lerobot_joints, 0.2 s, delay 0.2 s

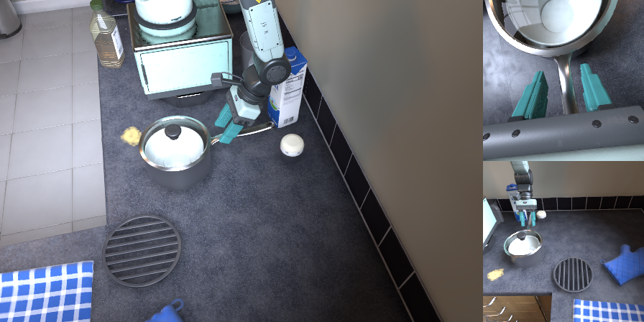R joints -18 46 18 128 -60 45 0, 301 55 107, 0 -50 -86, -100 1 0, 46. Camera 975 -74 884, -58 15 -80, 24 97 1
{"j1.pos": -17.7, "j2.pos": 45.8, "j3.pos": 17.6, "j4.pos": 128.4, "j5.pos": -60.3, "j6.pos": 44.5, "j7.pos": 0.4, "grip.pos": 49}

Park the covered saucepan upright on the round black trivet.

{"j1.pos": -18.9, "j2.pos": 50.3, "j3.pos": 14.1, "j4.pos": 128.2, "j5.pos": -65.6, "j6.pos": 40.8, "j7.pos": 4.8, "grip.pos": 49}
